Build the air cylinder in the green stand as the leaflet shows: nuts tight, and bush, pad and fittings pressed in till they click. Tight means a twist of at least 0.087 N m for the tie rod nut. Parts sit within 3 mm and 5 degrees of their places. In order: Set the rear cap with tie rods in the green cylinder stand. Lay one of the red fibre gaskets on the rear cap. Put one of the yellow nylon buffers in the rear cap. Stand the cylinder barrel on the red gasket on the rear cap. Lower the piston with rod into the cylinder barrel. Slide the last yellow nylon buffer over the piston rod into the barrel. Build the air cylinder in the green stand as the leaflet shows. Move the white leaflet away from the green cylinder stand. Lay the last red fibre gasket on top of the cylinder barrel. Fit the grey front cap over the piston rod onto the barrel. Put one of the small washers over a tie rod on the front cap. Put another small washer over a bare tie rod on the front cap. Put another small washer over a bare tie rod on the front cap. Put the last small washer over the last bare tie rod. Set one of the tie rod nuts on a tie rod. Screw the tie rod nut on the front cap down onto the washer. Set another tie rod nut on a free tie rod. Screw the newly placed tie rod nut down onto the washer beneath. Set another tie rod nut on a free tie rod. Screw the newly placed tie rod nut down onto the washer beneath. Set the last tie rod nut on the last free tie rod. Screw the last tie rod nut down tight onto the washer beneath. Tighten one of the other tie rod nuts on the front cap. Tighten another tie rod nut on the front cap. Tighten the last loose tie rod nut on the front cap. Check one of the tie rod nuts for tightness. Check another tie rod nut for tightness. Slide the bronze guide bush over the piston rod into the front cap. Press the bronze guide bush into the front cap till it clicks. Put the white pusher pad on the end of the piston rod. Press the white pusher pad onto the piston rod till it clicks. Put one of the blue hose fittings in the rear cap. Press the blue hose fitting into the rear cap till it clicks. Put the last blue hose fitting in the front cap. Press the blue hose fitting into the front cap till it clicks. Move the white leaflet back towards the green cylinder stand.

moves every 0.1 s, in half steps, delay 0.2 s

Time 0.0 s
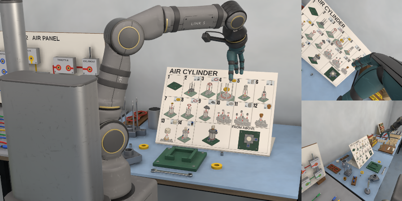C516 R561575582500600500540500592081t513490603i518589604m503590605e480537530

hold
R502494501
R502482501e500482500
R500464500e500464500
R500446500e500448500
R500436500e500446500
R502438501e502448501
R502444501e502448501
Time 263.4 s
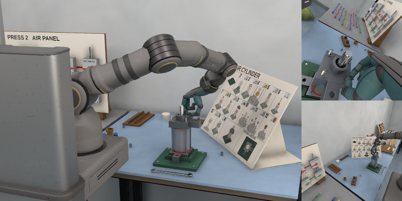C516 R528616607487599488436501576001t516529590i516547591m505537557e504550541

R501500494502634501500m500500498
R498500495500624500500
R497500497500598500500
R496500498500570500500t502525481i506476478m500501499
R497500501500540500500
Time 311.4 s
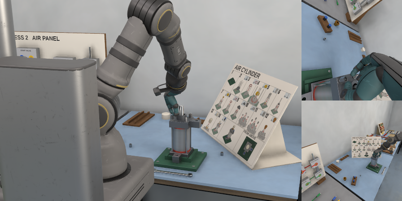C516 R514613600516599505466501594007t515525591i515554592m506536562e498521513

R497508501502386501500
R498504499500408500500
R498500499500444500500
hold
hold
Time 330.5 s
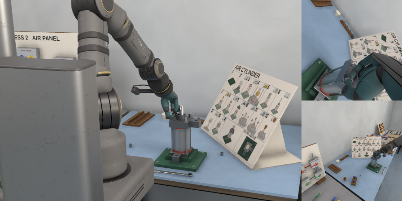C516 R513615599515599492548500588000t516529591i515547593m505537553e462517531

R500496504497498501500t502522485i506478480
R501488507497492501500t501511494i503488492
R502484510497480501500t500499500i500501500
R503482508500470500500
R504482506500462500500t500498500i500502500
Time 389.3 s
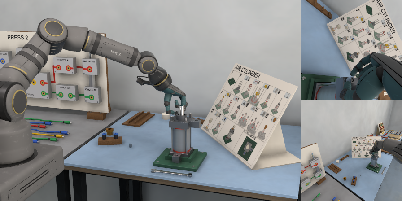C516 R518615610508599485581502558009t515525591i515555592m505537556e424540578

R501502498503440499500m500500503
R501504498502470501500m500500502
hold
R501500498500498500500
R501500498
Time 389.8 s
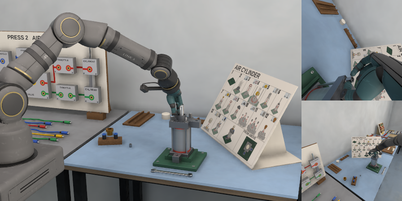C516 R518616611516598494531500595008t515525591i515554592m505537562e438536564

hold
Rt499502500i500497500
R500500500500498500500t500504500i501495500
R500500500500496500500t500504500i501495500
R500500500500494500500i501495500
R502500501500492500500i500495500
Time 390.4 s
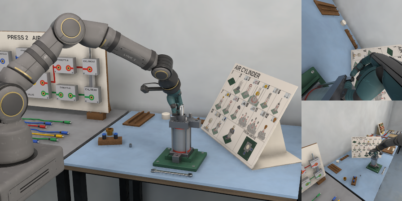C516 R518616610517598495530500595007t515525591i515553592m505537562e438536564

Rt500501498i500496498
R500500500500500500500t501512493i503487491m500500498
R500498500500510500500t502521486i505480483m500500497
R502496501500524500500t503523483i506479481
R504492502499558502500t504525483i506477481m500500497
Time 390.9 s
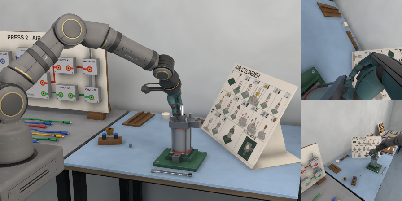C516 R518616611517598495527500596001t516528590i515547592m505537562e439537563

R504490502499592502500t504525482m500500497e434500563
R499492502499618502500i506477480e407526599
R497494501498630499500t504525480i506477479m500500497
R498496499499636497500
R496500498498638495500
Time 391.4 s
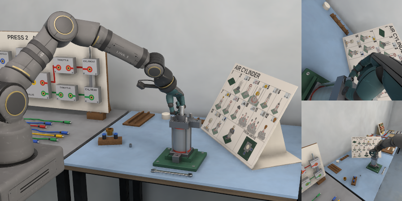C516 R518616610511599488567502574000t515529591i515547592m506537557e429537572

R497502497498634495500m500500498
R497502497497626497500
R499502497498602499500
R499502497498576499500m500501498
R499502497498544499500
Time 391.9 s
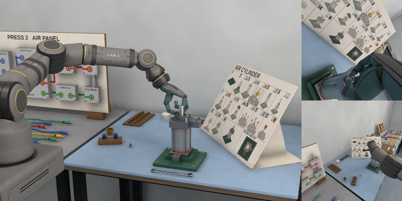C516 R517616610497599483599501485000t515529591i516547592m506537554e419562591

R501500498498522499500
Rt503523483i505478482
Rt503521485i505480484
Rt503523482i505478481
Rt503521485i504480484
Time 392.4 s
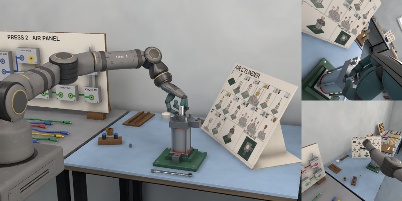C516 R517616610492598484587500451001t515529591i516547592m506538552e428568589

R499502497502498501500t501510494i502490494
R499502497502492501500t500499500i500500501
R499502497502466501500i500501500
R498502499499436502500t500498500i500502500e437466519
R499498502500402500500t500498500i500503500
R500492504500382500500t500496500i500505500m500500501
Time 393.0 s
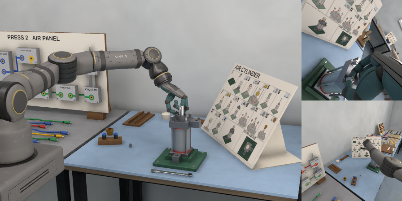C516 R517616609492598485589500454002t515528591i515547593m506538552e426567590

R502490505500372500500t500496500i499506499m500499504
R505490504500368500500t500498500i499504499m500499505
R506494502500366500500t500500499m500500505e578382385
R504496500501366498500t500501500m500500505
R503498499503378497500t500501500i500499500m500500505
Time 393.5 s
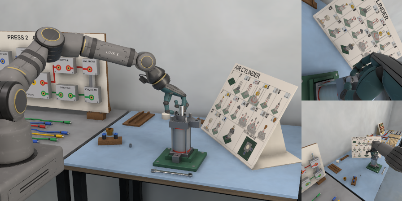C516 R517615610503599483596502528009t515524591i515553592m506537554e420546585

R501500498503398497500t500501500
R501502498503432499500
hold
hold
hold
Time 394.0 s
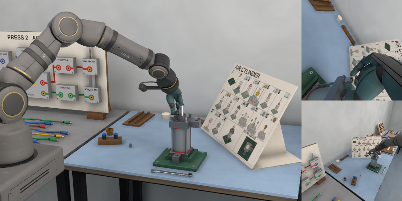C516 R518615611516598493535500594008t515525591i515554592m506537562e437536564

R500502500500496500500i500498500
R500502500500494500500t500504500i501495500
R500502500500492500500i501495500
Rt500504500i501495500
Ri501495500
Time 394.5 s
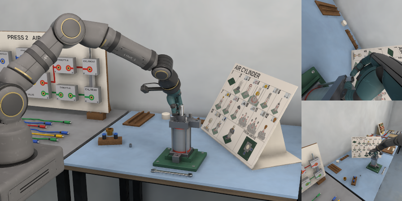C516 R518616610517598495529500596006t515525591i515552592m506537562e438537564

R502498501500502500500t500503500i500499500
R502498501500510500500t500508495i501491494m500500499
R504496502500526500500t502518488i504483486m500500497
R504492502499560502500t502521485i505480483
R503490503499596502500t502518488i505482486m500500497e430500566
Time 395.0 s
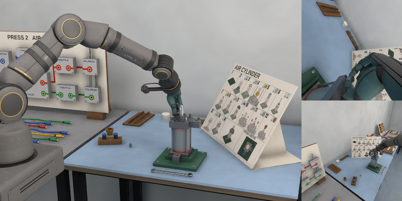C516 R518616610517598495528500596002t515528591i515548592m506537562e438537564

R499490502499620502500t502520487i505480484m500500497e406528603
R497492503499630497500t503523483i506477480
R497496501499634497500m500500497
R496500498498638495500t503525481i507475478
R497500497498634495500m500500498
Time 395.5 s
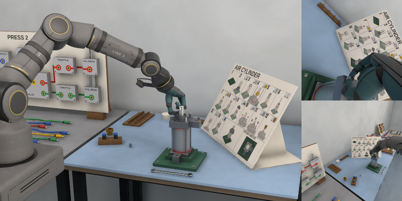C516 R518616610507599485581502558000t516530591i515547592m506537557e425540578

R497502497497626497500m500500498
R499502497498600499500
R501500498498574499500
R501500498498542499500
hold
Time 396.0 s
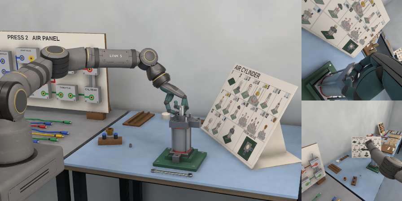C516 R517616610494599484595500468000t516530591i515547593m506537554e422565591

R501502498499506502500
Rm500501499
hold
hold
R498502499502498501500t502521485i505478482
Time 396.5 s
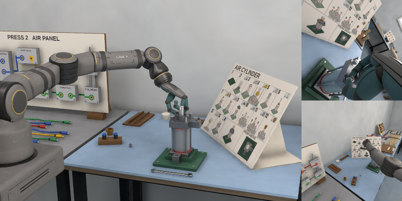C516 R517616610492598484588500452000t515530591i515547593m506537554e428568589

R497502497502488501500t501509495i502490494
R496502498502462501500t500499500i500501500
R498502499502430501500e435460520
R499498502500398500500t500498500i500502500
R500492504500378500500t500497500i500502500
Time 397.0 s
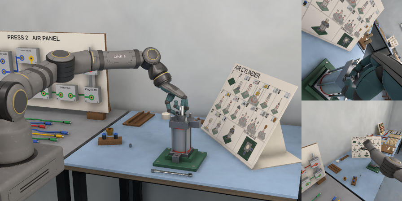C516 R517616609493598484593500463001t516529591i515548593m506538553e425567590

R502490505500370500500t499494500i499505499m500499501
R505490504500368500500t499496500i499505499m500499504
R504494502500366500500t499498500i499504499m500500505e584386380
R504496500501368498500t499501499i500501499m500500505
R501500498503382499500m500500505
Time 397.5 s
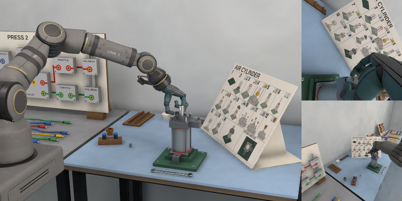C516 R518615610507599484587502550009t515524591i514554592m506537555e420545584

R501502498503404497500t500501500m500500504
R501502498503440499500i500499500m499499504
R501502498502470501500
hold
hold
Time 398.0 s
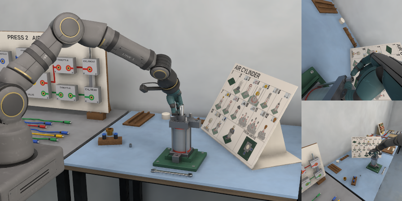C516 R518616610517598494532500595008t515525591i515554592m505537562e437536564

R500502500500500500500
hold
R500500500
Rt500501500i501498500
R500500500500498500500t500504500i501495500
R502500501500496500500
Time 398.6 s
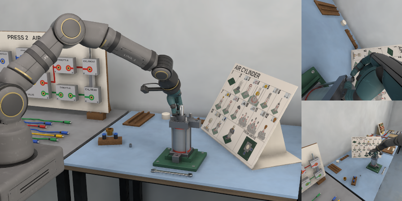C516 R518616610516598495530500595007t515525591i515554592m505536562e438537564

R502500501500494500500i500495500
R502500501500492500500t499500500i500495500
Rt499501498i500497498
R500500500500500500500t501512493i503488492m500500498
R502498501500512500500t503522485i505481484m501500497
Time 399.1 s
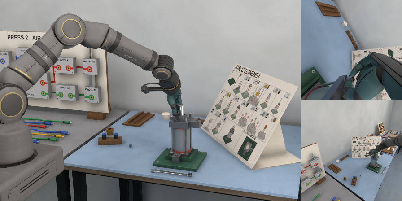C516 R518616610517599495528500596002t515528591i515549592m505536562e439537563

R502494501500526500500t503524483i505478482
R504490502499558502500t503524484i506478482m500500497
R501488503499590502500m500500497e434498563
R498492504497618501500t502524482i506477479
R498494504498630499500m500500497
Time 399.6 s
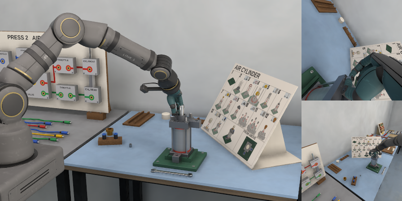C516 R518616610515599493540501592000t517529590i515548592m506536559e436536565

R497496501499636497500t501524482
R496500498500638496500
R496500498498634495500m500500498
R499502497497626497500
R499502497496602498500
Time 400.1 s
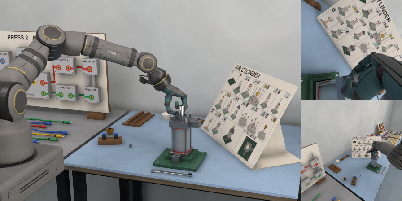C516 R518616610503599484594502533000t517530590i515548592m505536556e419550587

R501500498496576498500
R501500498498546499500m500501499
hold
hold
hold
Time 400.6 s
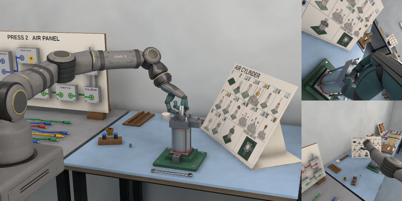C516 R517616610492598484589500454000t516530590i515548592m505536554e427568589

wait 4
R502500496i506476477m500501499
hold
hold
R499502497500498500500t501521486i505479481
R499502497500490500500t500510495i502490494
R499502497502462501500t500499500i500501500e455484518
R500500500502430501500
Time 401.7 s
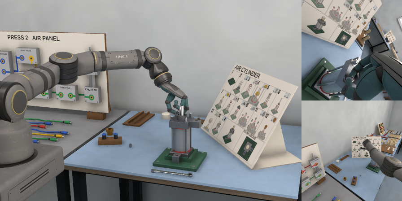C516 R517616609492598484588500452000t516530591i516548592m505538552e428568589

R501496503502398501500t500498500i499502500
R502492505500380500500t500498500i499503500
R502490505500370500500t500495500i499505500m500500501
R505490504500368500500t499496500i499505499m500499504
R504494502500366500500t498498500i499503499m500498506e584384380
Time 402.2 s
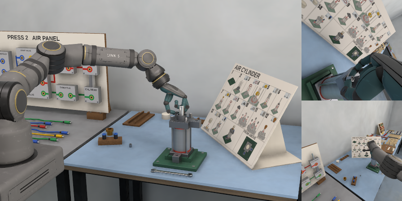C516 R517616610498599483600501494003t517528591i516550593m505538552e418557590

R504496500501368498500m500499507
R503500499503382497500t499501500m500500506
R501502498503404497500i500499500
R501502498503440499500m500500503
R501502498502470501500
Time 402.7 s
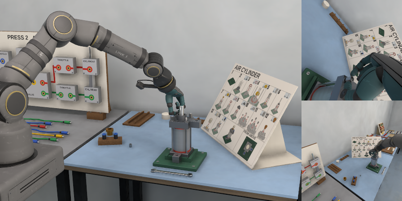C516 R518615610514598489555501584008t515525591i515554592m505536560e433535568

hold
hold
hold
R500502500500498500500t500504500i501495500
R500502500500494500500
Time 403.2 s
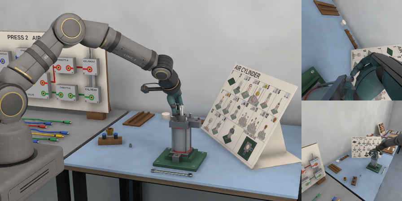C516 R518616610517598495530500595007t515525591i515554592m505536562e438536563

R500502500500492500500i501495500
Ri500499500
R502500501t499503500
R502500501500502500500
R502498501500510500500t500503497i501494497
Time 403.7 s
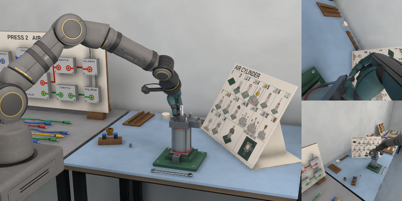C516 R518616610517598495527500596003t516528591i515550592m505536562e439537563

R504496502500526500500t501514491i503485491m500500498
R503492503497560501500t502522484i505478483m500500497
R503490503497594501500t502520487i504481486e431502570
R499492502497620501500m500500497e407530606
R499494502500630500500t504523483i505479483m500500497e398574626
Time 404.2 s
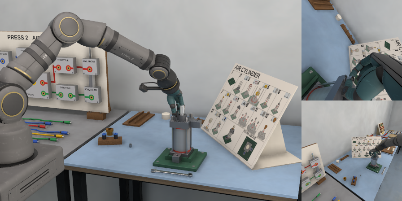C516 R518616610515599491547501588001t515529590i515548591m505536560e436536565

R498498499499636497500t505524481i505478481
R497500497500638496500t506526479i506477481m500500497
R497502497498634495500
R497502497497624497500
R500502496496600498500m500500498
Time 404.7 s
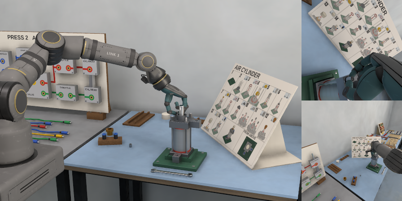C516 R518616610500599483599502511000t514530591i516547592m506537556e419552588

R501502498498574499500
R501502498500542500500
R501502498500520500500t506526479m500501498
hold
hold
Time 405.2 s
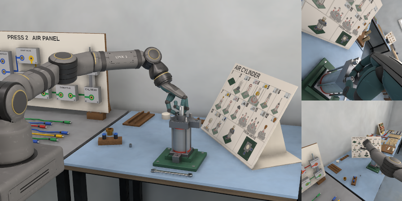C516 R517616610492598484588500452000t514530591i515547592m506537554e428568589

hold
R499502497502496501500t503516490i503485491
R499502497502488501500t500502499i500498499
R499504497502460501500t500499500i500501500
R501502498502430501500t500498500i500502500e435460520
R499498502502398501500t500498500i500502500
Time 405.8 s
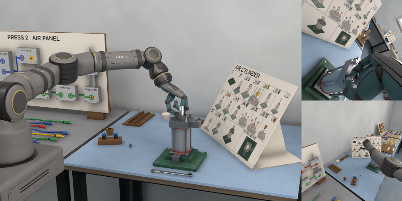C516 R517616609492598484588500453000t514530591i515547592m506538552e427568589

R500492504502380501500t500497500i500503500
R504490506500370500500t500496499i499505499m500499503
R505490504500366500500m500499506
R506496501500366500500t501499500m500499507
R503496499501366498500t501501500i500501500e598424374
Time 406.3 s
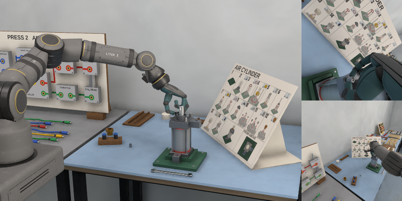C516 R517616610502599483598502522006t514526591i515551592m506537553e418551588

R503498499503382497500i500499500m500500504
R500500500503404497500m500500503
R500502500503440499500
R501504498502470501500
hold
